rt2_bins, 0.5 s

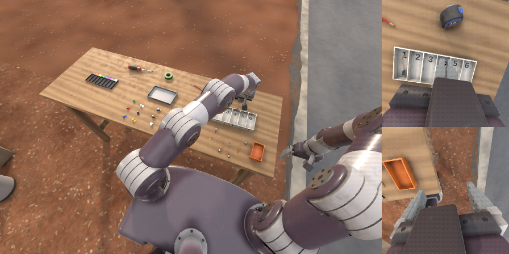R 405 -343 117, 0 0 -100, 0 -100 0, 94. L 660 -32 134, 37 1 -93, 3 -100 0, 5. Camera 6 22 836, 47 18 -86, 36 -93 0

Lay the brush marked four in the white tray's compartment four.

0 128 128 128 128 128 128 0 126 128 98 127 132 128 240
